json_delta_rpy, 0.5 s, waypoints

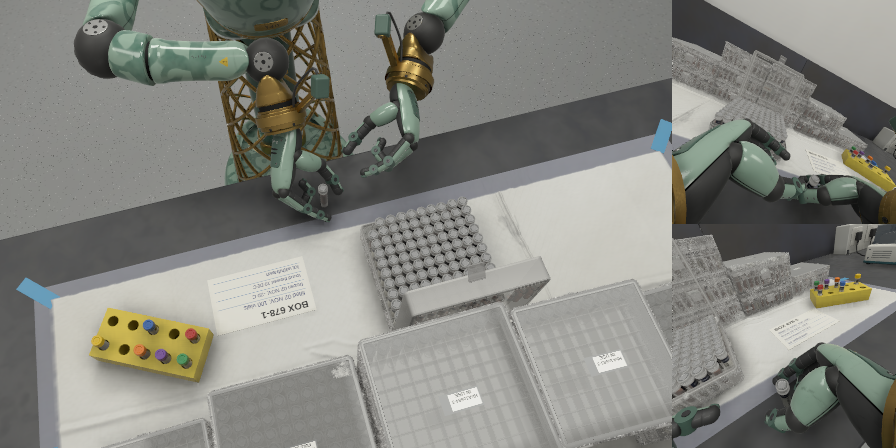R 529 -1 15, 47 59 -65, 61 -75 -25, 18, tips 6 15 103, 18 54 108, 5 37 56. L 500 51 62, 29 -91 -31, -95 -31 0, 17, tips 12 -19 105, 13 -59 106, 5 -36 63. Camera 891 -72 705, -43 10 -90, 26 97 -2

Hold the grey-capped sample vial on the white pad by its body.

{"right": {"position": {"x": -0.2, "y": -4.9, "z": 2.0}, "rotation": {"roll": -1.7, "pitch": -2.7, "yaw": 0.0}, "grip": 0.22, "thumb": {"thumb_x": -0.1, "thumb_y": -0.7, "thumb_z": 0.7}, "index": {"index_x": 0.0, "index_y": -0.4, "index_z": 0.1}, "middle": {"middle_x": 0.1, "middle_y": -0.5, "middle_z": -0.4}}, "left": {"position": {"x": 0.0, "y": 0.0, "z": -0.1}, "grip": 0.20, "thumb": {"thumb_x": 0.0, "thumb_y": 0.2, "thumb_z": 0.0}, "index": {"index_x": -0.2, "index_y": 0.7, "index_z": 0.1}, "middle": {"middle_x": -0.3, "middle_y": -0.4, "middle_z": -0.2}}}
